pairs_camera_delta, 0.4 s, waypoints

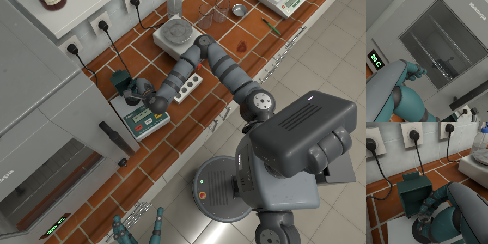R -210 -116 940, -62 22 75, 3 -95 30, 18, tips 15 28 124, 23 61 125, 6 62 125, -10 43 56, -22 42 51. L -119 253 626, -19 -92 33, 98 -15 12, 96, tips 15 12 123, 21 -106 124, 4 -106 125, -13 -107 122, -28 -104 102. Camera 958, 1 -33 -94

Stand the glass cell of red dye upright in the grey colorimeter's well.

R: position x=+1 y=+8 z=+22 rotation rx=+0.0 ry=-0.3 rz=+0.1 grip=-15 thumb thumb_x=+0 thumb_y=+15 thumb_z=-4 index index_x=-1 index_y=-6 index_z=-2 middle middle_x=+0 middle_y=-7 middle_z=-3 ring ring_x=+0 ring_y=+0 ring_z=+0 little little_x=+0 little_y=+0 little_z=+0 | L: position x=+0 y=+0 z=+0 rotation rx=+0.0 ry=-0.1 rz=+0.0
